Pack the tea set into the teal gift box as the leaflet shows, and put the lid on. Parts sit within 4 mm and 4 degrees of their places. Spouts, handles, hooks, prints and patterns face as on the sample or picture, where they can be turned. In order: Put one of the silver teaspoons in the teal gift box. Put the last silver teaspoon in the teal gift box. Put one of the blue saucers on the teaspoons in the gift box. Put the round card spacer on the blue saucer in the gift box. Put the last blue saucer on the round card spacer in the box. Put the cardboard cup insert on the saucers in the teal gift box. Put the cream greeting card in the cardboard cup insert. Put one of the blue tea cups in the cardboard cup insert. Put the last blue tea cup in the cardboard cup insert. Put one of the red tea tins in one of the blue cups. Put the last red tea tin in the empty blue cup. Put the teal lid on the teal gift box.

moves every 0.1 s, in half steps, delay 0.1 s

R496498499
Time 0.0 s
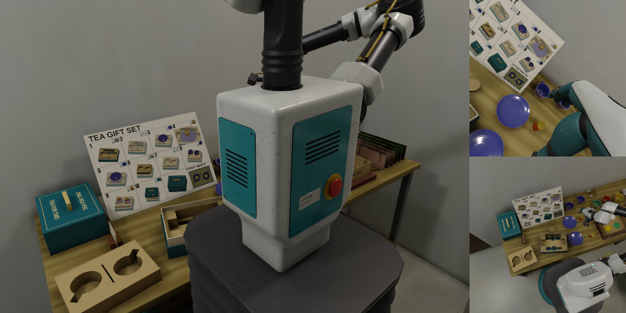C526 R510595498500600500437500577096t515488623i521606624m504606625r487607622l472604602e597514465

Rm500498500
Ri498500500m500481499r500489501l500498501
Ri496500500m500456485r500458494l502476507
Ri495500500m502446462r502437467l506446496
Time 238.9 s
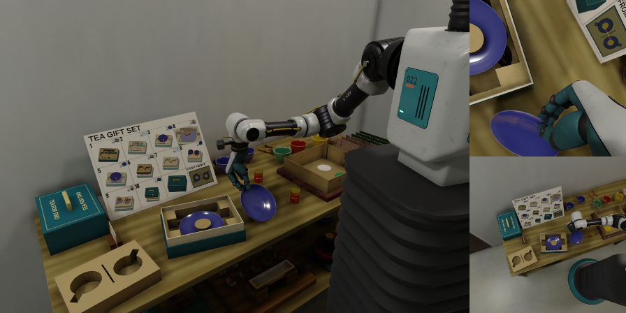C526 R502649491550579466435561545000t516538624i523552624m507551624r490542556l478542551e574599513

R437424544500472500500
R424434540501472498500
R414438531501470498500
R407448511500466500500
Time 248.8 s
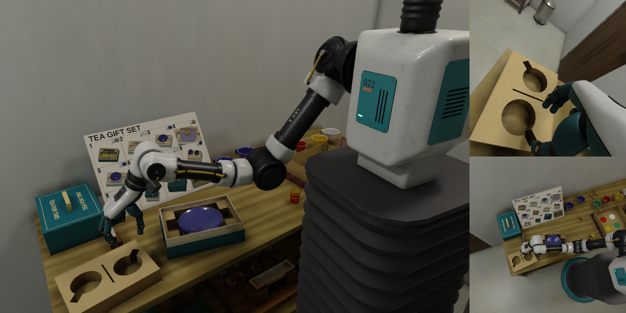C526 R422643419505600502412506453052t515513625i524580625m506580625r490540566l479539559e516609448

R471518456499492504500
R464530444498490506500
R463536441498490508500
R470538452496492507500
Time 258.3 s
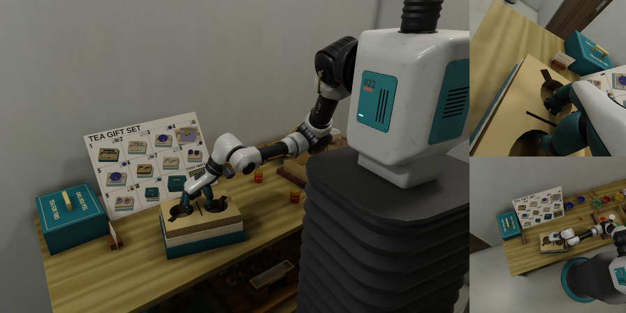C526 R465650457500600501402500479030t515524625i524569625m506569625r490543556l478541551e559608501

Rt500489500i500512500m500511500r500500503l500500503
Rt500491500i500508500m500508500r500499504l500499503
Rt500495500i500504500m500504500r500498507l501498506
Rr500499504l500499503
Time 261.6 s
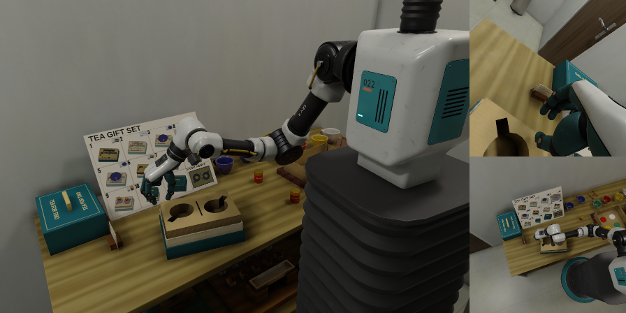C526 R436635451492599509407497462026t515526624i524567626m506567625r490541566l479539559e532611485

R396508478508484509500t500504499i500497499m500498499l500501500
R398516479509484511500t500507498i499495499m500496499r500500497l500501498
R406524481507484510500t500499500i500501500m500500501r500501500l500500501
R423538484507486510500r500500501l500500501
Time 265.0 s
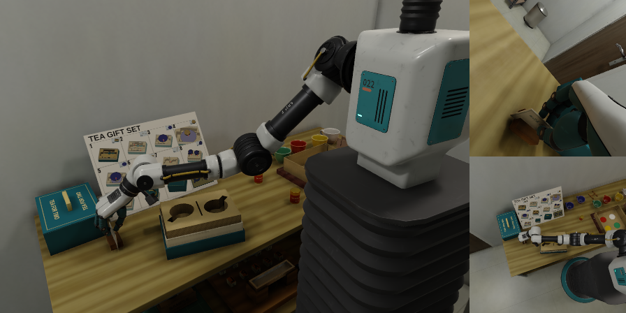C526 R400658445479596516419492442006t515536625i524559625m506556625r490540566l479539560e507603458

Rt500505500i500496500m500495500
Rt500505500i500495500
Rt500500499i500495500m500500499
Rt500503499i500499500m500498499
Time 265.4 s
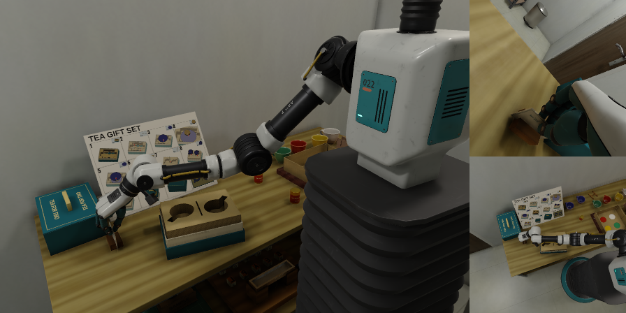C526 R400658445479596516419492442000t515540625i524554626m506553626r490540566l479539560e507603458

Rt500508497i499499499m500496498r500500499l500500499
Rt501512497i499498499m500494498r500500497l500500497
Ri499497499l501500497
Rt501509497i499496498r500500497
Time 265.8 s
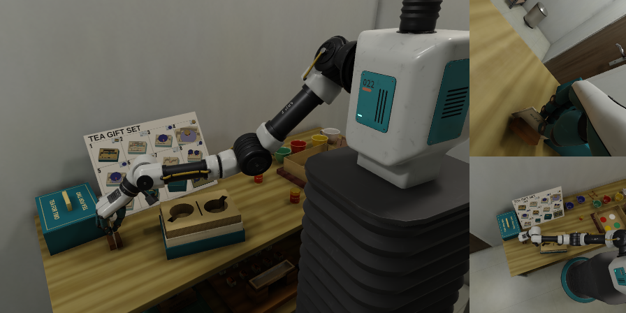C526 R400658445479596516419492442000t515541625i524554626m507553626r490540564l479539558e507603458

Rr500500497l501501498
Rr500500497l500500498
hold
Ri499497499r500500497l500500498
R502494499
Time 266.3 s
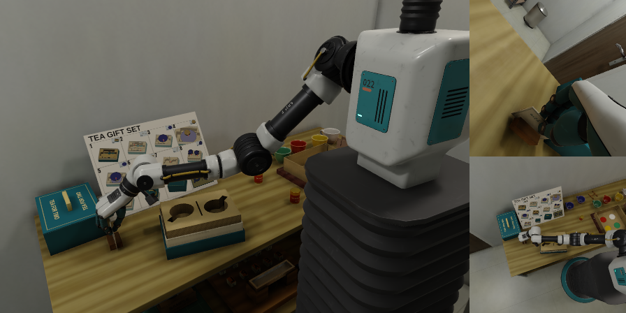C526 R400658445479596516419492442000t515541625i523554625m507552626r490540560l479540555e507603458

R502482499
R502468499r500501498l500501498
R504454499501500502500
R506448500
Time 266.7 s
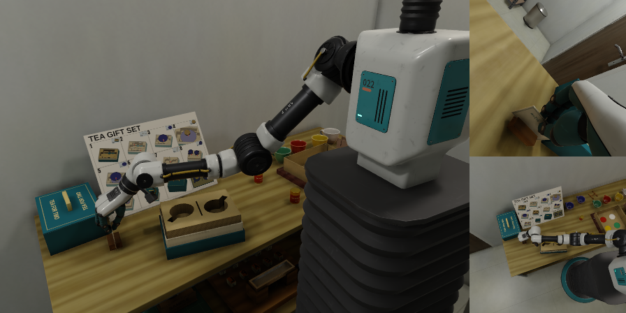C526 R399655445479596516419492442000t515541625i523554625m507552626r491540558l479540553e508603458

R513436499504502501500t500509497r499501499l500501499
R521426500504506501500
R541420503506508502500
R562420508505508504500m499495497r500502500
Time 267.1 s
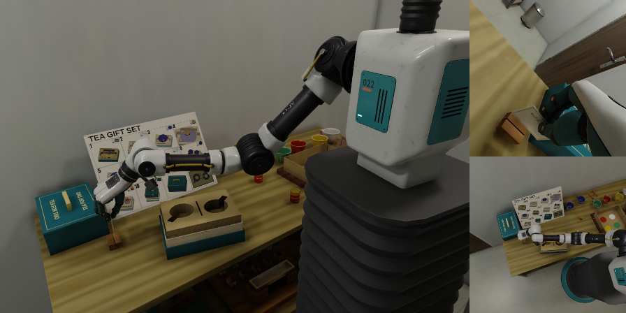C526 R401644445477596518418492443000t515541625i523554625m507552626r490541556l478542551e510605461

R584432512505508504500
R598446514508508502500
R606464516508510502500
R608474515508510502500
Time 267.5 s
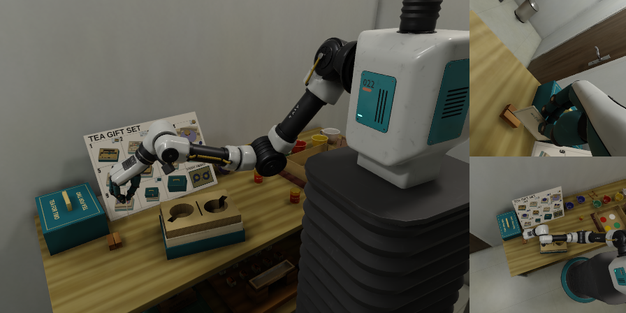C526 R417630447476594523415492448000t515541625i523555625m506552625r490543556l478542551e521611469

R610484515506508502500
R612488516508508500500
R614494516508508500500
R610496515506510500500
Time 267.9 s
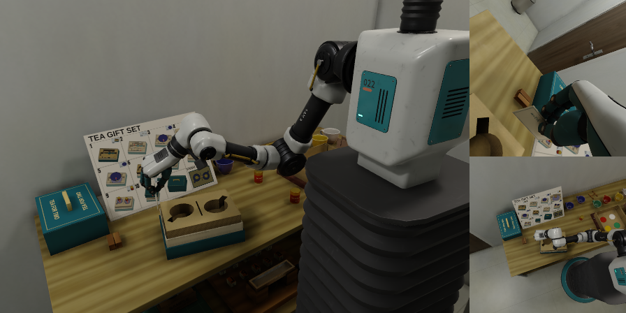C526 R439626451476592530412492453000t515541625i523555625m506552625r490543556l478542551e537615478

R600498514506508502500
R588502511506508502500
R573508508506506500500
R557510506504504499500
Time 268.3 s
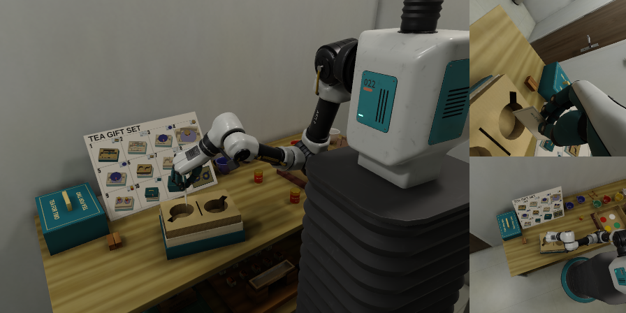C526 R459626455476591535410492458000t515541625i523555625m506552625r490543556l478542551e555618481

R532508503
R511504499502502499500
hold
hold
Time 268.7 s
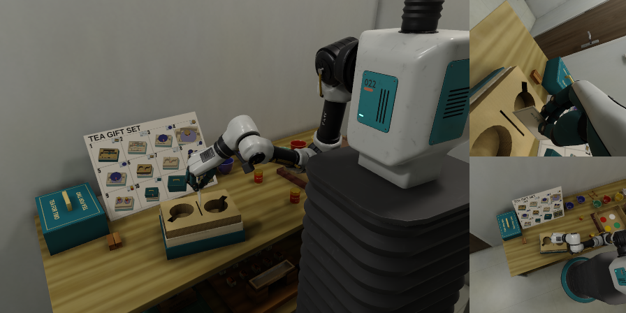C526 R467627456477590537409493459000t515541625i523555625m506552625r490543556l478542551e563619479

hold
hold
hold
R499500496
hold
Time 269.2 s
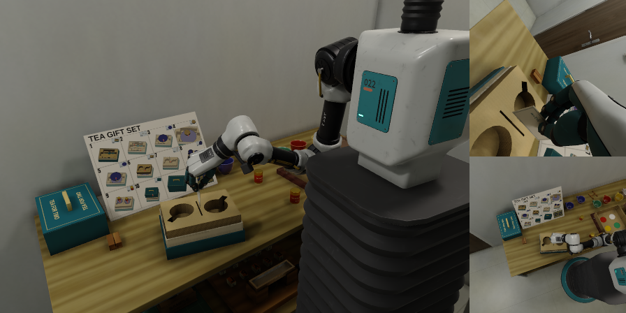C526 R467628456478590537409494460000t515541625i523555625m506552625r490543556l478542551e563619478

hold
hold
R503508497502488494500
R505516497503480490500
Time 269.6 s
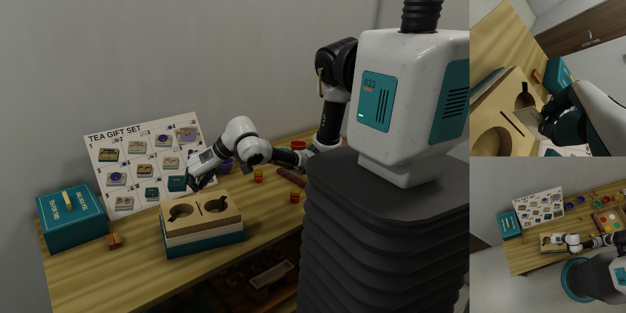C526 R466628455478590537409494459000t515541625i523555625m506552625r490543556l478542551e563619478

R502520499502484492500
R499516498
R497508497
hold
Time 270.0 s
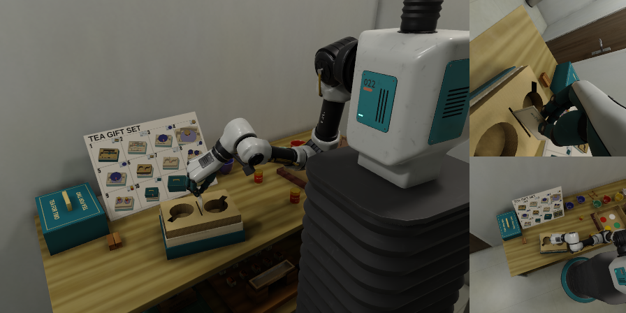C526 R467632456478591536413499451000t515541625i523555625m506552625r490543556l478542551e563617484

R499498496
hold
hold
R499502498501500502500
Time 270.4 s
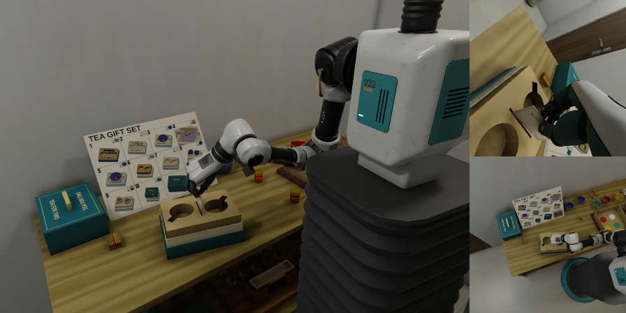C526 R467632455478591536413499451000t515541625i523555625m506552625r490543556l478542551e563617483

R497504497
R497506495501500502500
R499506496
R501508498
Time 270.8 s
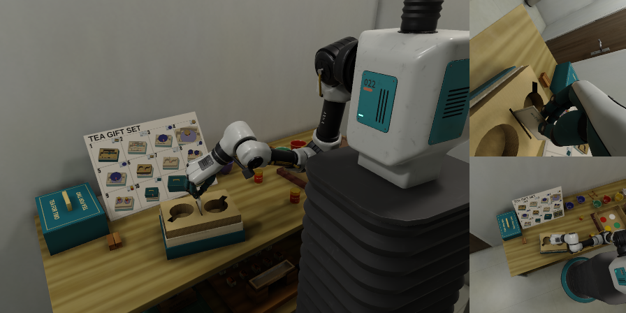C526 R466633455477590537413498451000t515541625i523555625m506552625r490543556l478542551e564618482

R501506498
Rt499508497m500496498r500500499
R501500498
hold
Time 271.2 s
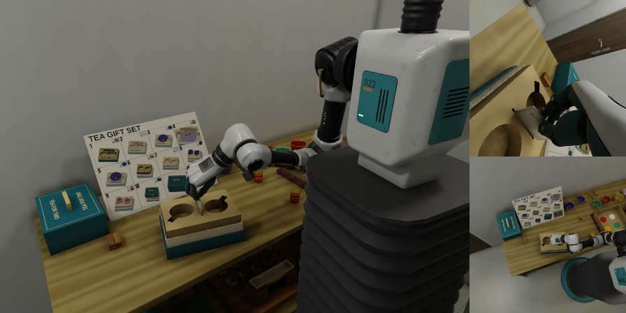C526 R466635455477590537413498451000t515541624i523554625m506552625r490543556l478542551e565618482

hold
hold
R499498498494500498500
R499500498487500496500
R501502496487500496500
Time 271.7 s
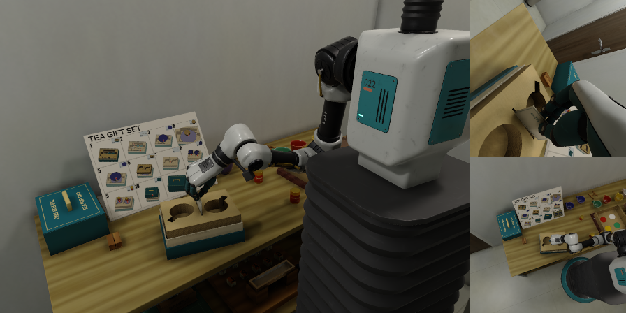C526 R466635455477591536413497451000t515541624i523554625m507552625r490543556l478542551e564617483

R501504496490500497500
R501506498490500497500
R498508501491500495500
R497512503489500495500
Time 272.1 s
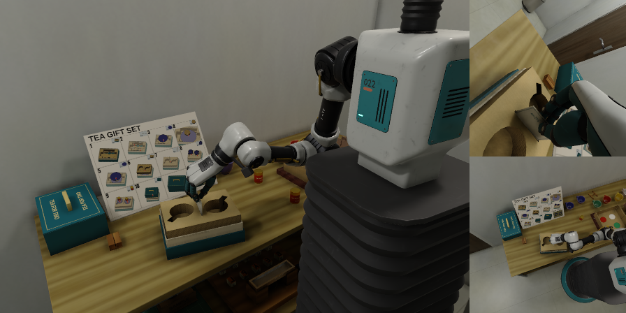C526 R466636455479594528413495451000t515541624i523554625m507552625r490543556l478542551e563614491

R498516506489500495500
R499520504492500498500
R499524502494500498500
R499524498
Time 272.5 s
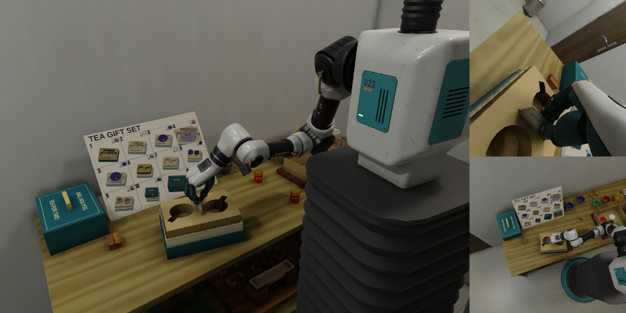C526 R466640456482596522413495452000t515541624i523554625m507552625r490543556l478542551e561608500

R499518496
R499510496
hold
hold
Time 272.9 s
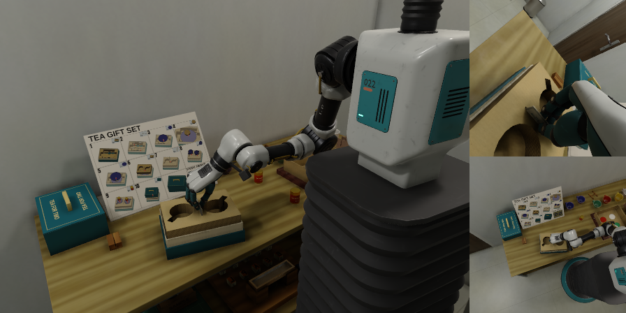C526 R466644456483596520413494452000t515541624i523554625m507552625r490543556l478542551e563609499

hold
hold
hold
R498498499
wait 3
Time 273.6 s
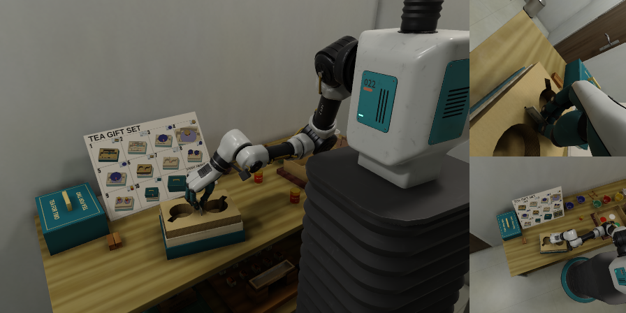C526 R466644457482596520413494452000t515541624i523554625m507552625r490543556l478542551e563609499

Rt500506498i500497499
Rt500502500i500499500m500499500
Rt500499500i500501500m500501500
Rt500497500i500504500m500503500
Rt500495500i500506500m500505500
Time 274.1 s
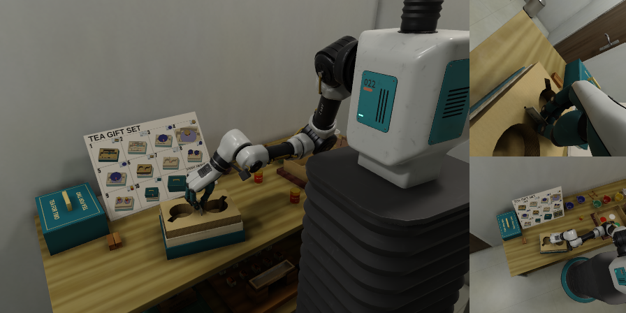C526 R466644457482596520413494452000t515539625i523555625m507553626r490543556l478542551e563609499

Rt500492499i500509500m500509499r500498504l500498504
Rt500494500m500507500r500499504l500499503
Ri500503500r500498507l501498505
Rt500499500i500499500l501500503
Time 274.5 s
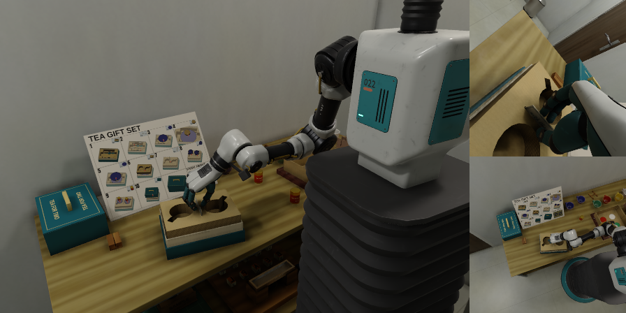C526 R466644457483596520413494452016t515532624i523564625m507562625r490541559l478540554e563609499

Rr500500503l500500503
Rr500500502l500500502
Rr500500502
Rr500500502l500500501
Rl500500501
R496482501t500488500i500512500m500512500
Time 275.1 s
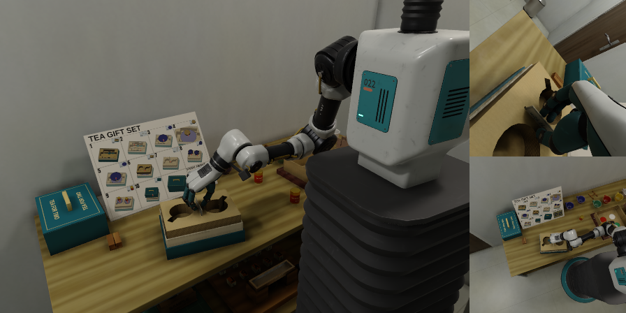C526 R465644457482596520413494452015t515532624i523562625m507562625r490540565l478540558e563609499

R485454508500502500500t500476500i500522500m500520500
R464444523501504498500t500467500i500532501m500527501
R437462544499504496500t500471499i500528500m500529499l501499501
R419480558499504496500t500482499m500520499
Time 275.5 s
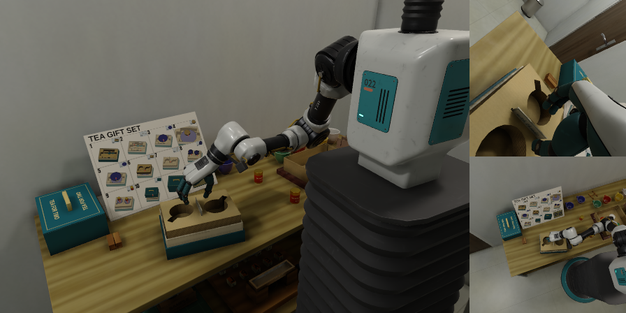C526 R462637459483596520412494453060t515509625i523585626m507582626r490541566l478540559e556603507

R411488564499506498500
R416494559499506498500
R427504552499504498500
R448510537
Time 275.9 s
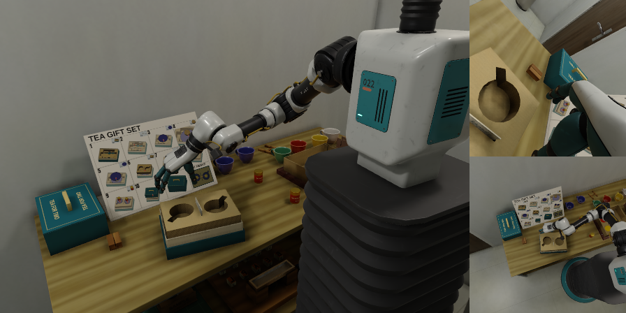C526 R446635472487597520410497456096t515491624i523602625m507602625r490541566l479539560e540586519

R474506518500502500500
hold
hold
hold
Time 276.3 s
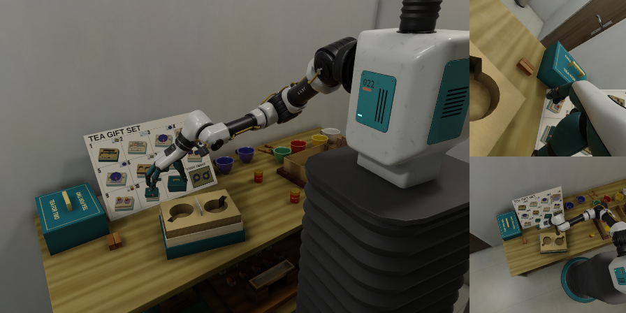C526 R439637477488597519410497457096t515491624i523602625m507602625r490541566l479539560e537587517

hold
B500500497
R501498498 B498500488
B495500474
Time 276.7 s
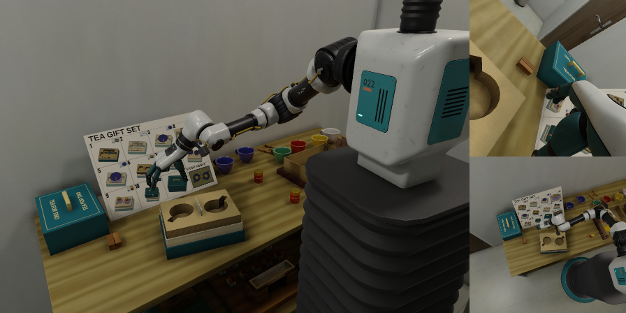C526 R439637478488597520409497458096t515491624i523602625m507602625r490541566l479539560e537587517

B493501459
B491501447
B489501437
B487501431
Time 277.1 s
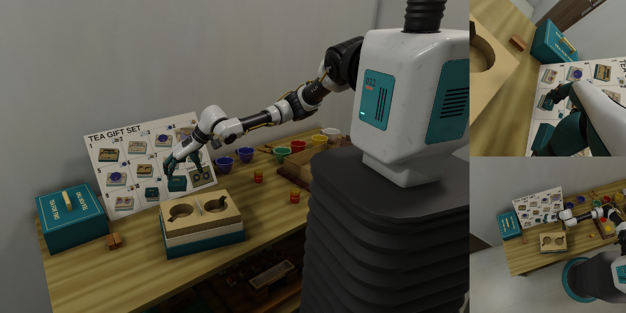C526 R452637497491597521405497470096t515491624i523602625m507602625r490541566l479539560e552587523

B487502427
B487502427
B488502431
B489501438
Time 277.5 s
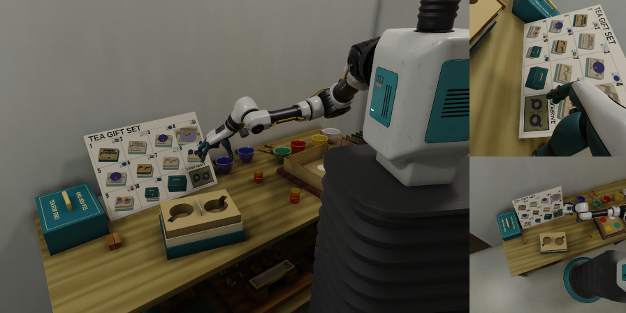C526 R479637525495597522400497491096t515491624i523602625m507602625r490541566l479539560e581587528

B491501447
B493501459
B495501472
B497500487
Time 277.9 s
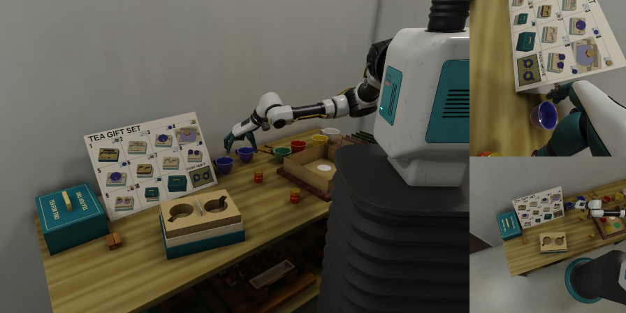C526 R500637540498597523400497506096t515491624i523602625m507602625r490541566l479539560e603587528

hold
hold
hold
hold
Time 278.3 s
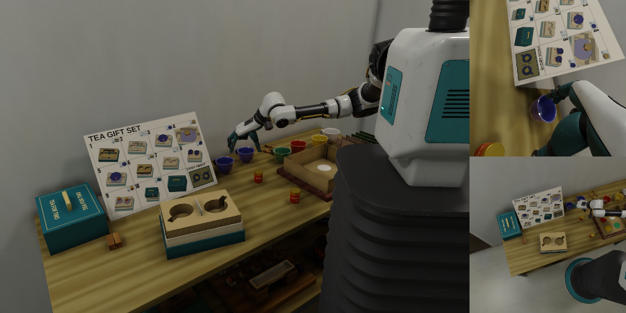C526 R502637541499597523400497507096t515491624i523602625m507602625r490541566l479539560e607587528

hold
R500496527499496487500
R497498560498492477500
R496508586497490474500
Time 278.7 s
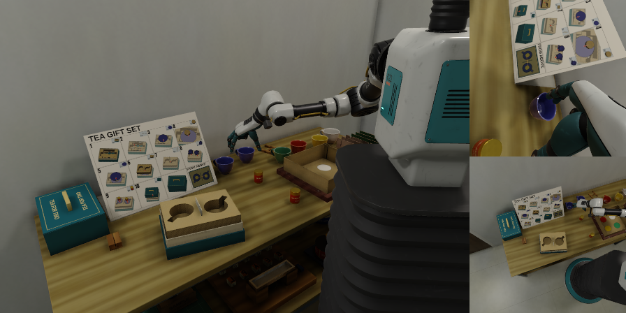C526 R502637545504597523400503506096t515491624i523602625m507602625r490541566l479539560e606586528

R499520598498488479500
R502528602499488487500
R504530601501486498500
R507528592499488510500
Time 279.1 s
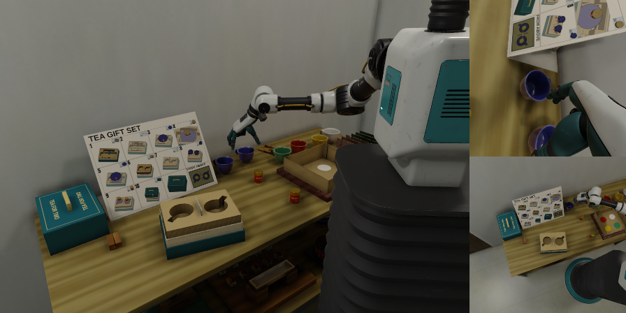C526 R502642565514597522401515497096t515491624i523602625m507602625r490541566l479539560e595586529

R508528581499490516500
R506528564498492520500
R505528547498492520500
R503516526
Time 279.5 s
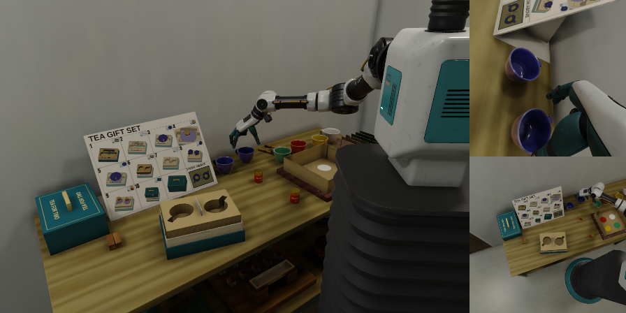C526 R503648581502598520401504490096t515491624i523602625m507602625r490541566l479539560e591585530

hold
R501496496502500501500
hold
hold
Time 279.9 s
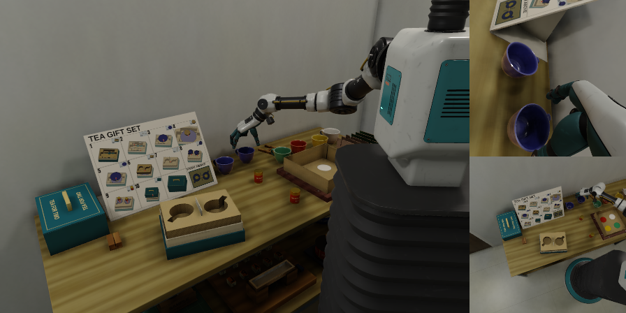C526 R503650583498598521401500489096t515491624i523602625m507602625r490541566l479539560e590585530

R501516498
R501536496
R500544494
R501532496
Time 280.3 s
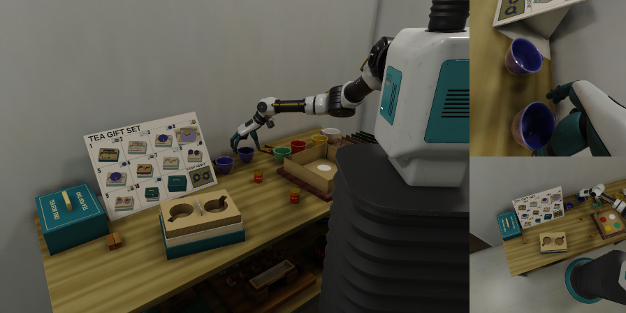C526 R503655583498598521401500489096t515491624i523602625m507602625r490541566l479539560e588587528

R501516496
hold
hold
hold
hold
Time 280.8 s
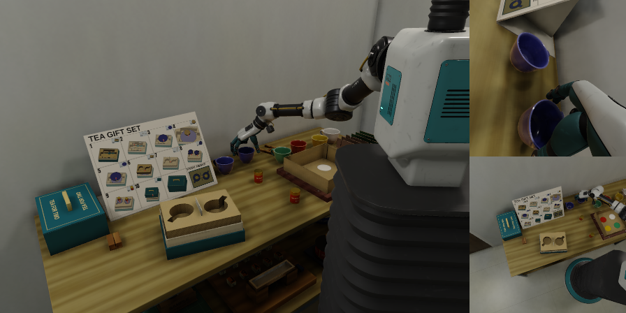C526 R503659583498598521401500489096t515491624i523602625m507602625r490541566l479539560e585589526

hold
R503494497
hold
R503494497
hold
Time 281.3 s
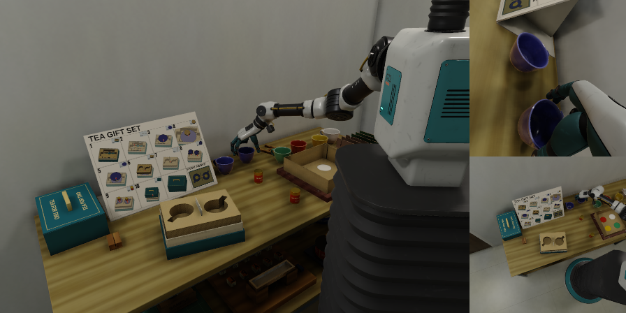C526 R503659583498598521401500489096t515491624i523602625m507602625r490541566l479539560e586589526

hold
Rt500506500i500495500m500495500
hold
Rt500505500i500496500m500495500
Rt500505500i500496500m500495500
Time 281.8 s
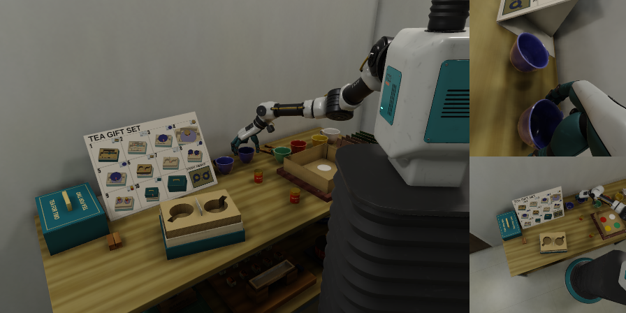C526 R503659583498598521401500489085t515497624i523597626m507598625r490541566l479539560e586589526

Rt500506500i500496500m500495500
Ri500496500m500495500
Rt500505500i500496500m500495500
Rt500505500i500496500m500495500
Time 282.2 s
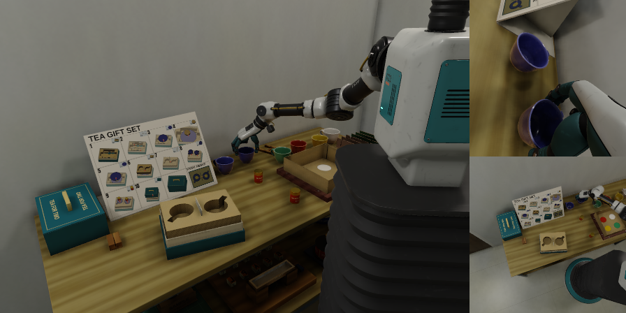C526 R503659583498598521401500489074t515503624i523592626m507592625r490541566l479539560e586589526

Rt500501500i500496500m499500500
Ri500496500
Rt500504500i501500500m500498500
Rt500513500i500497500m500494500r500500498l500501498
Rt501520499i499493500m500491499r500500497l501500497
Rt501520499i499491500m500490499l501500497
Rt501520499i499489500m500488499r500500497l501500497
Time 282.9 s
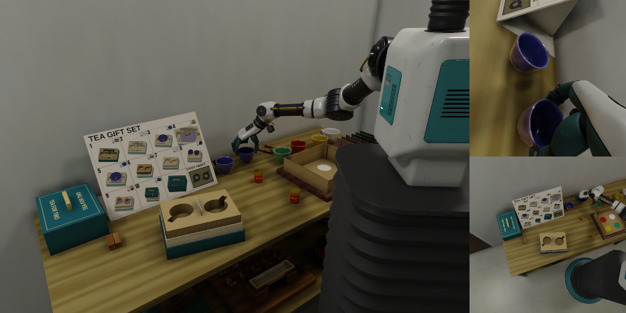C526 R503659583498598521401500489069t515506624i524589625m506590625r490541564l479539558e586589526

Rr500500497
Rr500500497l500500498
Rr500500497l500500498
hold
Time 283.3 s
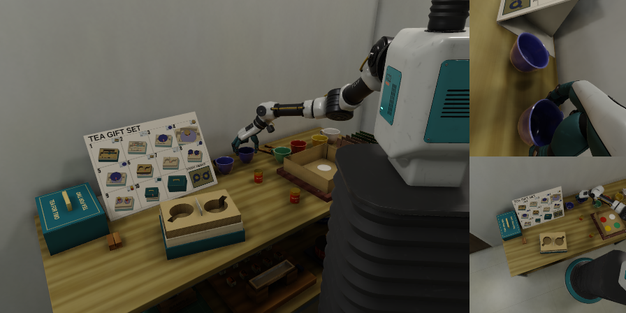C526 R503659583498598521401500489068t516506624i523588625m506590625r491540560l479539554e586589526

R501492496r500501497l500501498
R501482496
R501466498500498500500
R501452498500492500500r499501499l500501499
R498440499500486500500
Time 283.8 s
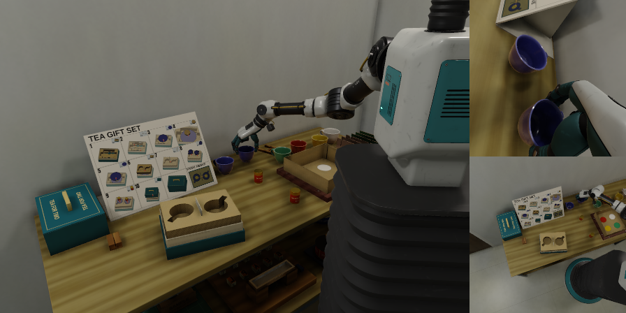C526 R503656583498598521401500488068t516506624i524588625m506590625r491541557l479540552e587588528

R493430496500482500500
R488416492500478500500t500521499r500501499l500501499
R478402481500472500500
R471396471500466500500
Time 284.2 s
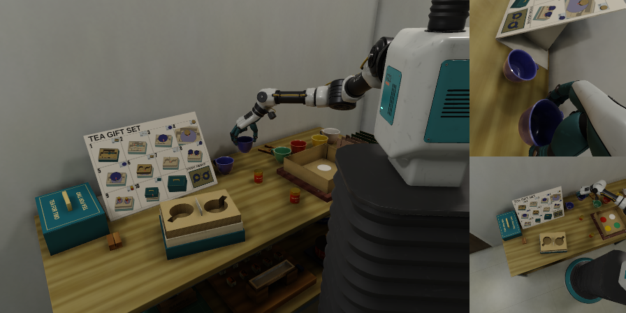C526 R502643583495598520403500476068t516506624i524588625m506590625r490542556l478541551e589580532

R461400453499464502500
R456408437500464500500
R452424422500464500500
R448434414500464500500
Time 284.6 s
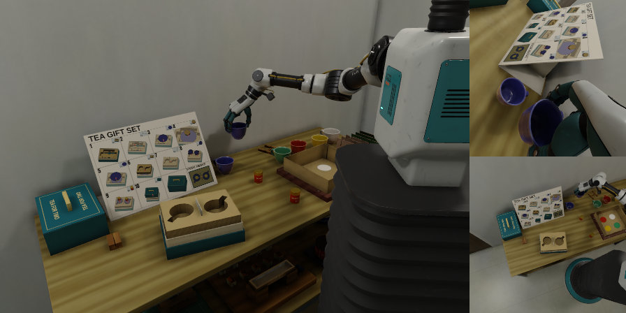C526 R494624574490598519411500454068t515506624i524588625m506590625r490542556l478542551e586574535

R448450406498464499500
R450460400498464499500
R451470394500464500500
R452476392500464500500
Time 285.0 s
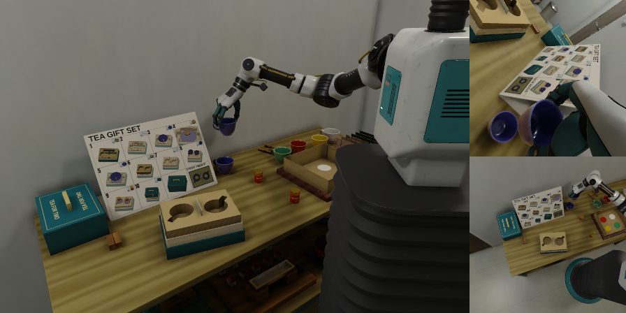C526 R483614556486598515426500433068t515506624i524588625m506590625r490542556l478542551e575579531

R456484392500466500500
R459488390500466500500
R463494391500466500500
R464496388500466500500
